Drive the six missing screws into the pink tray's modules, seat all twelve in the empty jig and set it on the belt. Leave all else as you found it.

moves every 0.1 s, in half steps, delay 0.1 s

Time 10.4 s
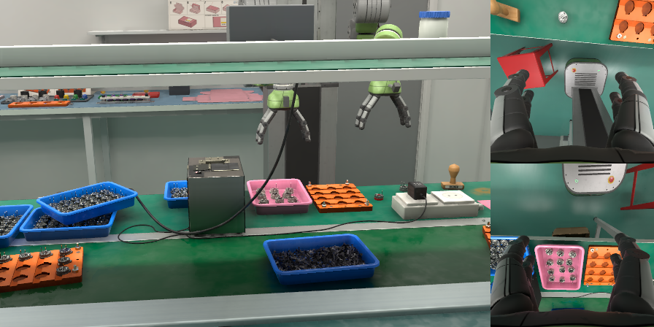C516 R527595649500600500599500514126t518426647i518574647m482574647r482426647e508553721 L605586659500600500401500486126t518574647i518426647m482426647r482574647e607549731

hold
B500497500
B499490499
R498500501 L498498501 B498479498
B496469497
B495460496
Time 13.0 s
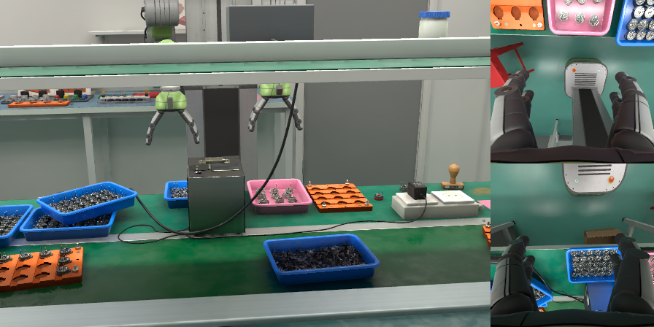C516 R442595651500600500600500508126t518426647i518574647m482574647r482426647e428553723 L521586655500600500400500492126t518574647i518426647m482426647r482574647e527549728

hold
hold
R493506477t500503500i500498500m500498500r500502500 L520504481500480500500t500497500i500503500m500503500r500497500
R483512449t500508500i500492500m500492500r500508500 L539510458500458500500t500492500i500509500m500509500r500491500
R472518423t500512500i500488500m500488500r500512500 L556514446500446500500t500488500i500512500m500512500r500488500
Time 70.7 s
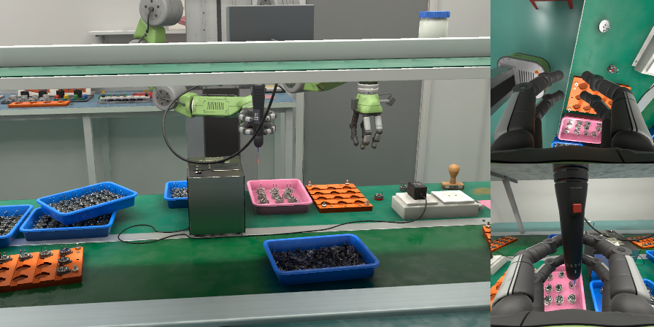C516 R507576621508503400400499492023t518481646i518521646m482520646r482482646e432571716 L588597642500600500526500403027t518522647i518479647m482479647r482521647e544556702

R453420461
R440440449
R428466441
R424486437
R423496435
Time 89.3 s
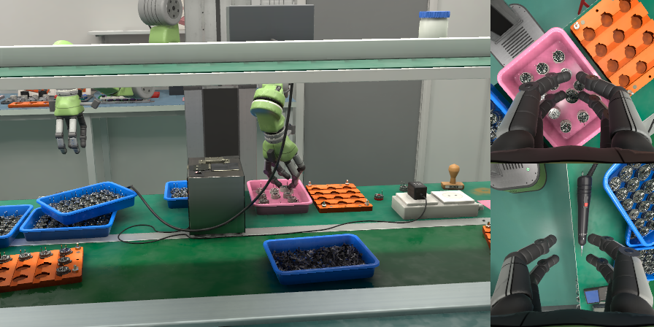C516 R374593624502600500501500400047t518469646i518531646m482531646r482469646e410556687 L529615609523592533582500443007t518513644i518490644m482482646r482518646e521554665

L627494538502494499500
L631498538502494499500
L614506534500494500500
R501498502 L583520526500496500500
L547528515
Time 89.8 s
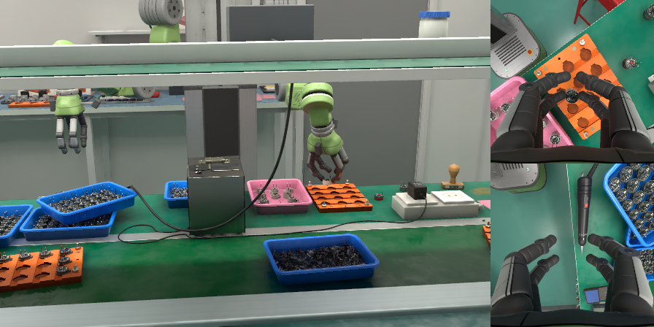C516 R375593625501600500501500400047t518469646i518531646m482531646r482469646e410556687 L561615618520592534585500448007t518513644i518490644m482482646r482518646e535558673

L518530507
L503520501
L501508502
L499500503
hold
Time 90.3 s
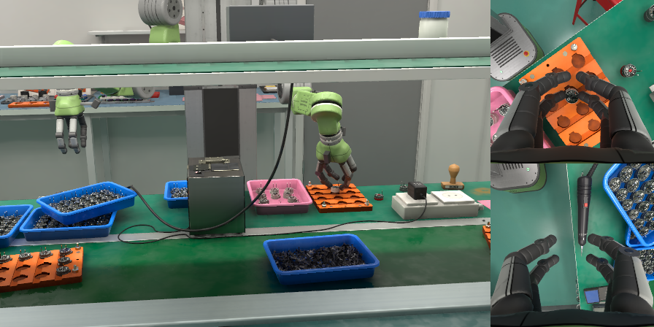C516 R374593624501600500501500400047t518469646i518531646m482531646r482469646e410556687 L565620619521591535585500448007t518513644i518490644m482482646r482518646e537560674

L501498502
hold
Le501482493
Le501480493
L499498503500498500500
hold
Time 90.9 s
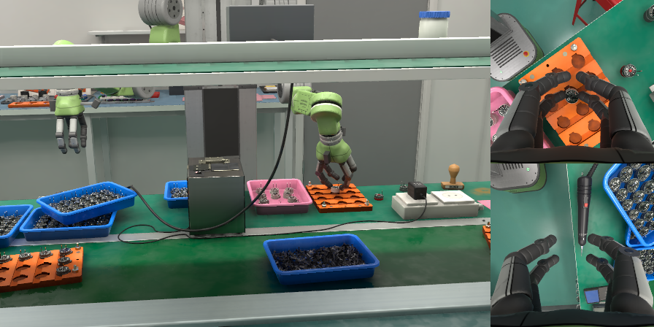C516 R374593624501600500501500400047t518469646i518531646m482531646r482469646e410556687 L565620619521591535585500448007t518513644i518490644m482482646r482518646e537560674

L501498502500500500500
hold
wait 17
L500500506502498499500
L499502509
L500502506501498502500
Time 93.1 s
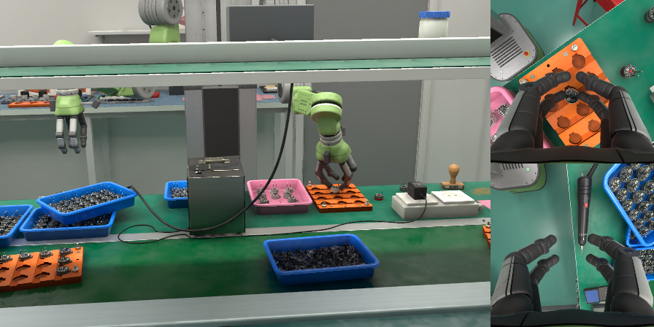C516 R374593624501600500501500400047t518469646i518531646m482531646r482469646e410556687 L565620620521591536586500449007t518513644i518490644m482482646r482518646e537560673

L502502504
L502502504
L502502504
L501502502
L499502503
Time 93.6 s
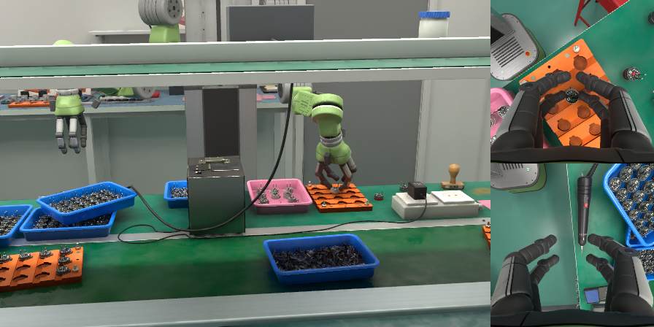C516 R374593624501600500501500400047t518469646i518531646m482531646r482469646e410556687 L565622621520591536586501450007t518513644i518490644m482482646r482518646e537560674

L499502503
L501502502
hold
hold
hold
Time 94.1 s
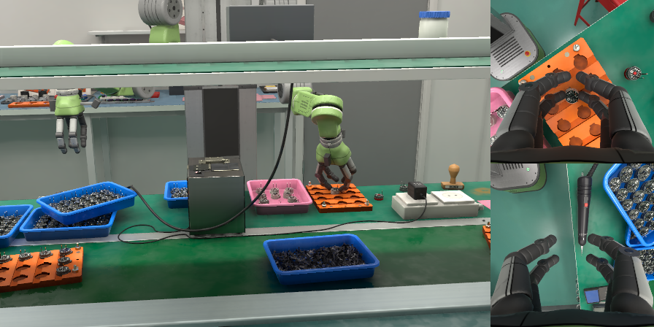C516 R374593625501600500501500400047t518469646i518531646m482531646r482469646e410556687 L565622620520591536586501450007t518513644i518490644m482482646r482518646e537560673

hold
hold
hold
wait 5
L502496504
L502492504
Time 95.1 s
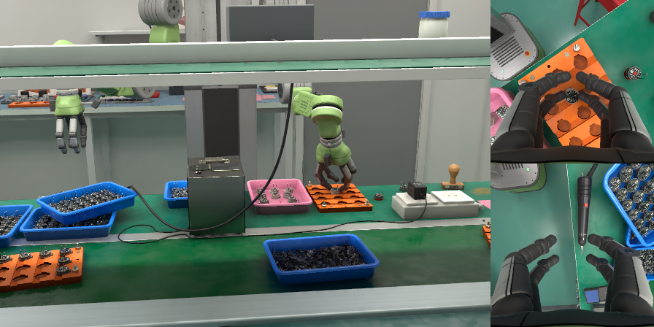C516 R374593624501600500501500400047t518469646i518531646m482531646r482469646e410556687 L565622620520591536586501450007t518513644i518490644m482482646r482518646e537560673

L501492502
L501492502
hold
hold
hold
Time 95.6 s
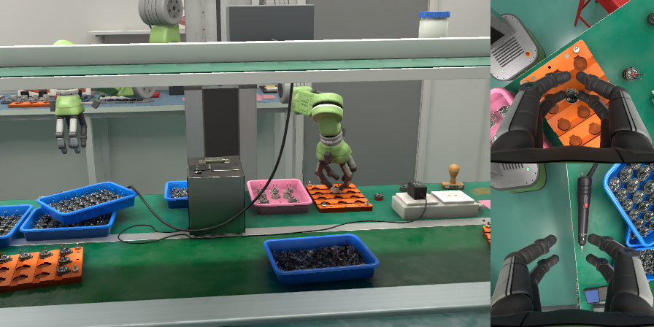C516 R374593624501600500501500400047t518469646i518531646m482531646r482469646e410556687 L565621621520591536586501450007t518513644i518490644m482482646r482518646e537560674

hold
hold
hold
L499498503
Le500486494
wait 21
L501500502497500499500
L501502502
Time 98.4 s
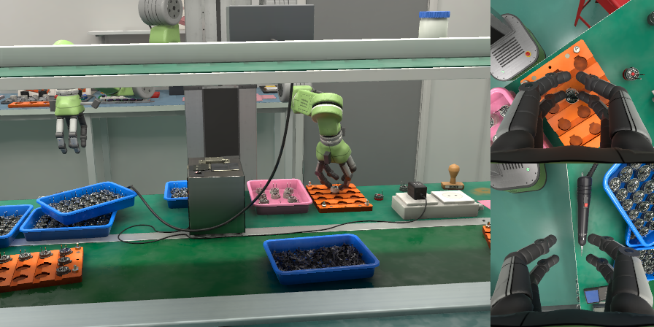C516 R374593624501600500501500400047t518469646i518531646m482531646r482469646e410556687 L565621621520591536586501450007t518513644i518490644m482482646r482518646e537559674

L501502502
L501502502498500501500
L501502502
L501502502
L501502502
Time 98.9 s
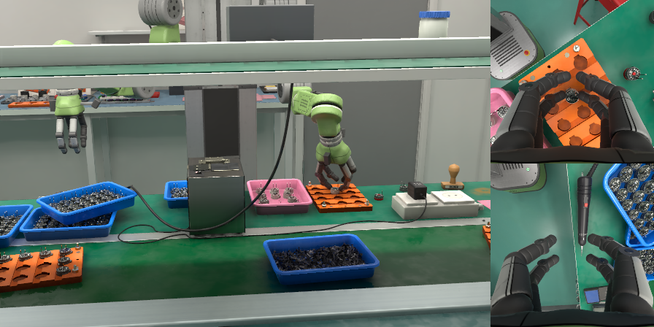C516 R374593624501600500501500400047t518469646i518531646m482531646r482469646e410556687 L565622621520592535586500450007t518513644i518490644m482482646r482518646e537560675

hold
hold
hold
hold
hold
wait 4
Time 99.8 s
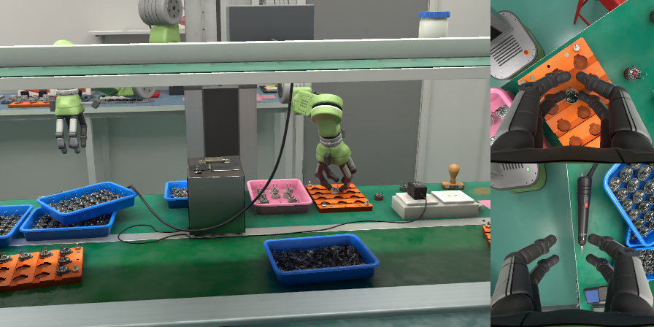C516 R374593624501600500501500400047t518469646i518531646m482531646r482469646e410556687 L565622620520592535586500450007t518513644i518490644m482482646r482518646e537560674

L501496502
L501494502
L501492502
L501492502
L501494502
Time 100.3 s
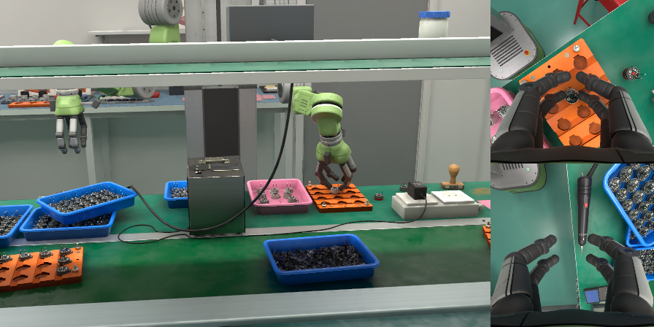C516 R374593624501600500501500400047t518469646i518531646m482531646r482469646e410556687 L565621620520592535586500450007t518513644i518490644m482482646r482518646e537560675

hold
hold
hold
hold
hold
hold
hold
hold
hold
L499500503
hold
hold
hold
L501498502
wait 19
L501500502
L501500502498498501500
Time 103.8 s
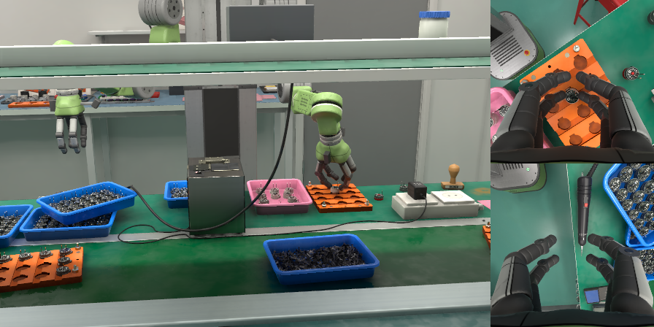C516 R374593624501600500501500400047t518469646i518531646m482531646r482469646e410556687 L565621620520592535586500450007t518513644i518490644m482482646r482518646e537560674

L501502502
L501502502
L501502502
L501502502
L501502502
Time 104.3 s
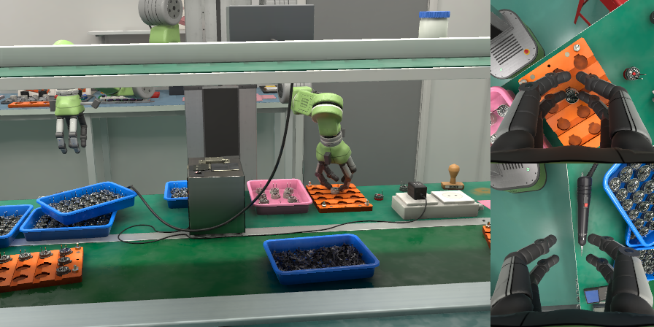C516 R374593624501600500501500400047t518469646i518531646m482531646r482469646e410556687 L565622620519592534587500450007t518513644i518490644m482482646r482518646e537560675

hold
L499500503
hold
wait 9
L502500504
L502500506
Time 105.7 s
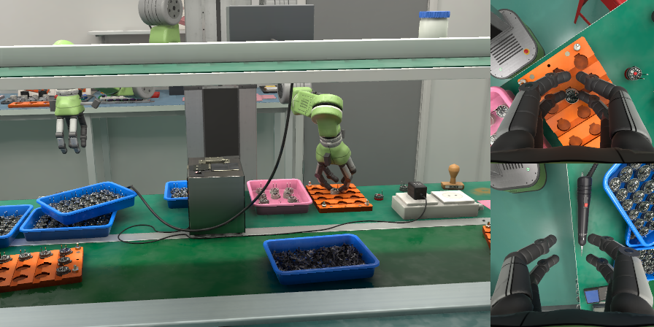C516 R374593624501600500501500400047t518469646i518531646m482531646r482469646e410556687 L565622620519592534587500450007t518513644i518490644m482482646r482518646e537560675

Lt500502501i500497501m500505498r500494498
Lt500506502i500492503m500500499r500499500
Lt500508502i500489503m500497500r500503500
Lt500507501m500497500r500504500
Lm500497500
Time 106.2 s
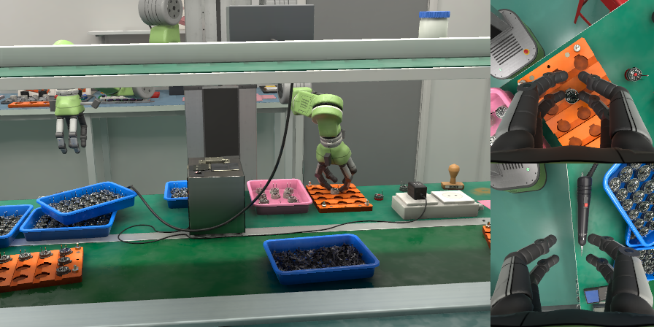C516 R374593624501600500501500400047t518469646i518531646m482531646r482469646e410556687 L565622621519592534587500450018t518518646i518484646m482481646r482519646e537561675

hold
Lm500499500
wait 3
L501496502
L501494502
L499480503
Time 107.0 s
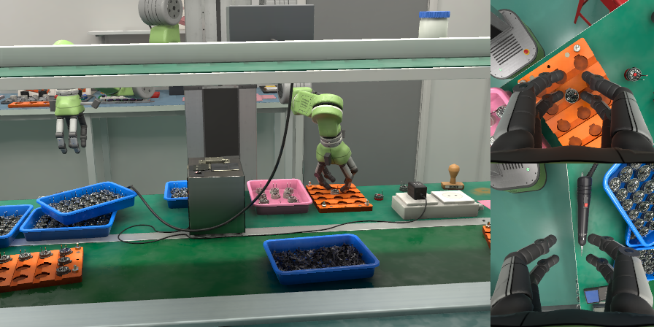C516 R374593624501600500501500400047t518469646i518531646m482531646r482469646e410556687 L565622621519592534587500450026t518521646i518479647m482478646r482522646e537560675

L494464502
L474460500502502499500
L446464496506504498500
L408478493508506494500
L381492489510508494500
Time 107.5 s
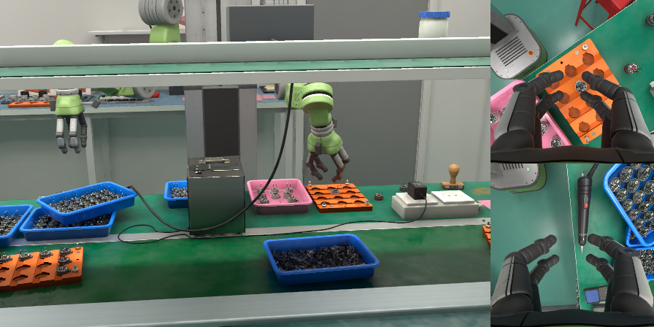C516 R375593625501600500501500400047t518469646i518531646m482531646r482469646e410556687 L556614620521591536586500449026t518521646i518479647m482478646r482522646e535557675

L367498489512508493500
L370500490512506493500
L395504492508506494500
L427508496506504498500
L463514500
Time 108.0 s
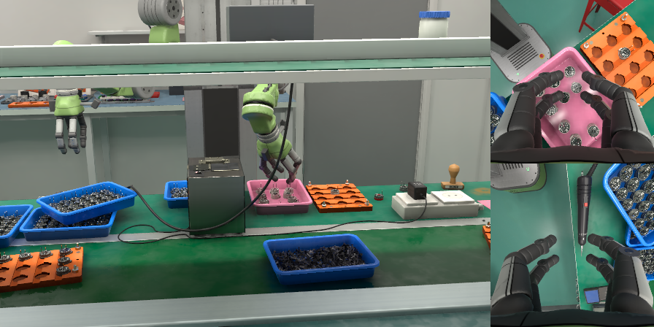C516 R374593624501600500501500400047t518469646i518531646m482531646r482469646e410556687 L524614617531585543582499443027t518521646i518479647m482478646r482522646e518551667

L490516502
L502510504
Le499458487
Le499458487
L503498501500500500500
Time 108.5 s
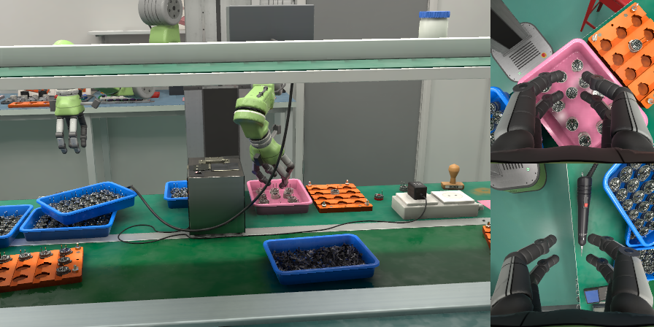C516 R374593624501600500501500400047t518469646i518531646m482531646r482469646e410556687 L521617617531585543582500443027t518521646i518479647m482478646r482522646e516552665

hold
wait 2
L502498504
L502500504
L502512506
L504524505
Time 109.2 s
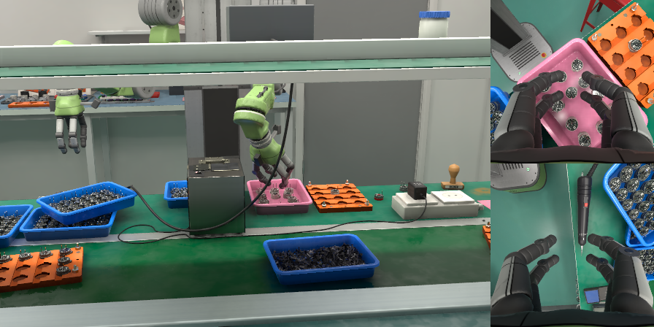C516 R374593624501600500501500400047t518469646i518531646m482531646r482469646e410556687 L521617617531585543582500443027t518521646i518479647m482478646r482522646e516552665

L504530505
L503526503t500498500i500503500m500502500r500498500
L502516504t500496500i500505500m500504500r500496500
L501506502t500496500i500505500
Lt500496500i500505500m500504500r500496500
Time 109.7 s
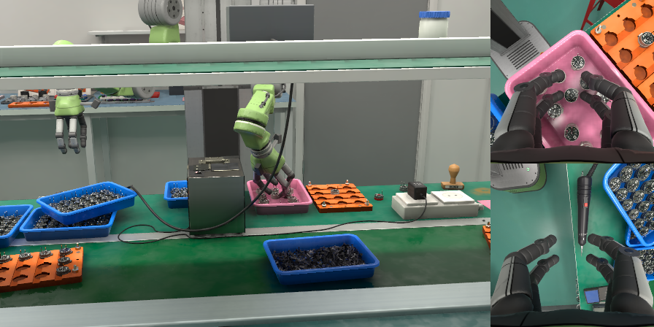C516 R374593624501600500501500400047t518469646i518531646m482531646r482469646e410556687 L521624617531585544582500443023t518520646i518481647m482480646r482521646e516554664

Lt500498500i500501500m500500501r500499500
Lt500498499i500505498m500505498r500495498
Lt500496498i500507497m500508497r500492497
L502500504
L502496504t500496499i500505498m500509497r500491497
Re499502498 L502478504t500498500m500509498r500491498e501492502
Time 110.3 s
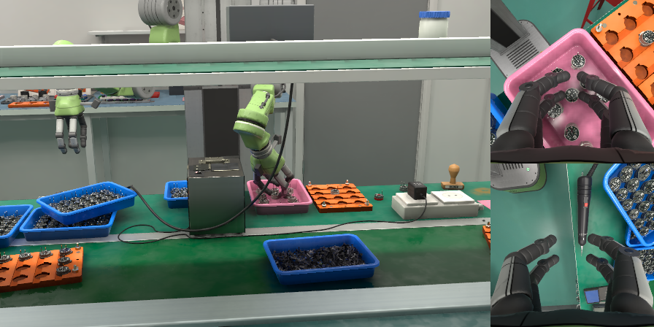C516 R374593624501600500501500400047t518469646i518531646m482531646r482469646e410556687 L521624617531585543582500443007t518513645i518490644m482482646r482518646e516554664

L503460503500498500500i500502500
L511450506500490500500i500501500
L522450512500476500500
L545466518500454500500
L567488524500432500500
